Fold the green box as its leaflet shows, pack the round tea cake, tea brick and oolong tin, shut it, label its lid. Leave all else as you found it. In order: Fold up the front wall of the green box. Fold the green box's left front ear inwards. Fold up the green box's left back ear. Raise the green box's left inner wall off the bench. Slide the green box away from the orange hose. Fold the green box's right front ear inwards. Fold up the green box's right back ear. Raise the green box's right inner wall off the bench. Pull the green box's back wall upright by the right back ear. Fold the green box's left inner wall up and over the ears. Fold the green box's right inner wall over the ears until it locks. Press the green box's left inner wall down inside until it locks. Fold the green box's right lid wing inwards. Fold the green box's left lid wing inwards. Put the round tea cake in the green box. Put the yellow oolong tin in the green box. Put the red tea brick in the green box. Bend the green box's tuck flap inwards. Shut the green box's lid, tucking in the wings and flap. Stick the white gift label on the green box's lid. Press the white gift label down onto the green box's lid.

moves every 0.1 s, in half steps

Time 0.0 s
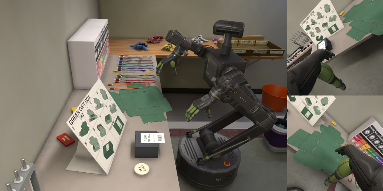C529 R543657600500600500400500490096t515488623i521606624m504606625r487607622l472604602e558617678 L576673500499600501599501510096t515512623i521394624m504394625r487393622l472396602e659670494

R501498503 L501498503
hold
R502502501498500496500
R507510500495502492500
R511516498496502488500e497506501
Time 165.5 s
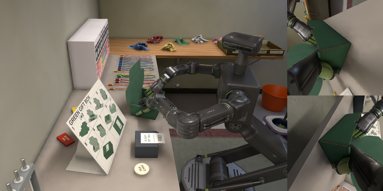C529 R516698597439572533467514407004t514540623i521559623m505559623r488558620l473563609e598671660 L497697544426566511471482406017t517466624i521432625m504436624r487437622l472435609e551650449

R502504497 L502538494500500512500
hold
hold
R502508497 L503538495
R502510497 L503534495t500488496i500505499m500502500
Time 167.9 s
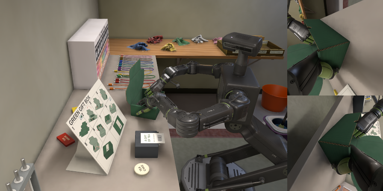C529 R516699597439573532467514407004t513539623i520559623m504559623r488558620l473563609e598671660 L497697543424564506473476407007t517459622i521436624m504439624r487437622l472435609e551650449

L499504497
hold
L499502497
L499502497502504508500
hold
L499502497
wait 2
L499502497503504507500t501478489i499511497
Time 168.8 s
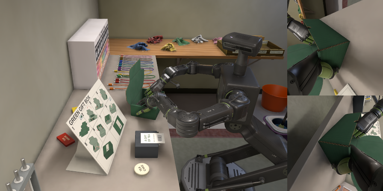C529 R516699597439573532467514407004t513539623i520559623m504559623r488558620l473563609e598671660 L497697543423564505473475407006t517459622i521436624m504439624r487437622l472435609e551649450

L498502496502504504500
L499502494503504502500
L499502494503504502500
Rt505527487i500492497 L499502494503504502500t501478489i500508497
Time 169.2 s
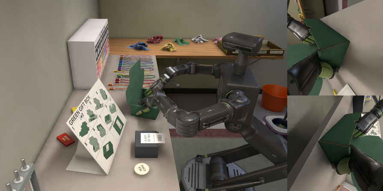C529 R516699597439573532467514407004t513539623i520559623m504559623r488558620l473563609e598671660 L497697543424565505473475407004t517458622i520437624m504440623r487437622l472435609e550649450

hold
hold
L498506496i500509497
L498512496
L498516496
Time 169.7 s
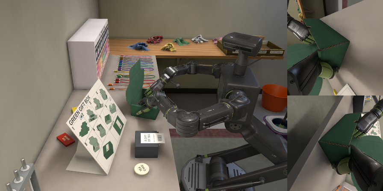C529 R516699597439573533467514407004t513540623i520559623m504559623r488558620l473563609e598671660 L496697543424565504473475407004t517458622i520437624m504440623r487437622l472435609e550649450

L498520496
L498526496
L498530496t502478488
hold
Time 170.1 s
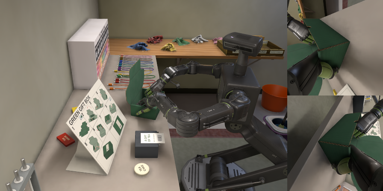C529 R516699597439573533467514407004t513540623i520559623m504559623r488558620l473563609e598671660 L497697543425566504473475407004t516459622i520438624m504440623r487437622l472435609e550650450

hold
L498530496503506507500
L499532497504506509500
L499534497504504512500
